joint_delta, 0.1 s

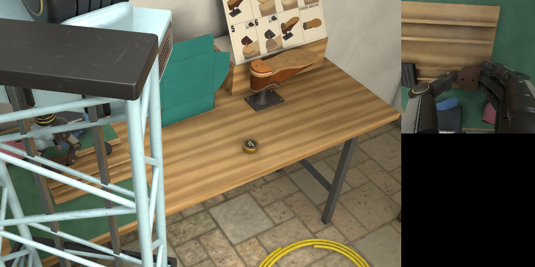R joints -48 90 -5 101 -22 -13 -58, 397 301 33, 1 -1 -100, -62 79 -1, 48, tips 0 -37 176, 30 35 178, 0 35 178, -30 34 178. Torso joints 953. Base. Camera -554 -277 1095, 74 10 -67, 16 -99 2

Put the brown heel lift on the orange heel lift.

R500487498517499496500484t500511498i500494499m500494499r500494499 B500500500
